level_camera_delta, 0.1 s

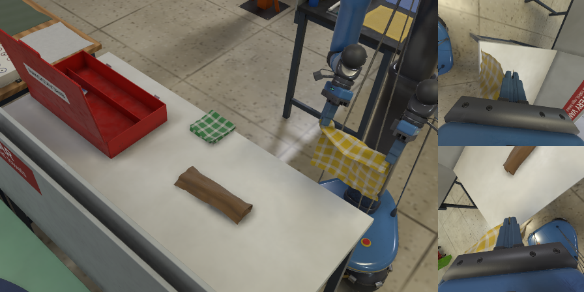R 370 1019 1097, -31 85 -41, -31 32 89, 2. L 546 1019 936, -35 85 -39, -57 -53 -63, 3. Base. Camera 1305, 2 72 69, 100 -3 0

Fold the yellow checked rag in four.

R499500500500500500501 L499500499500500500501 B500500500
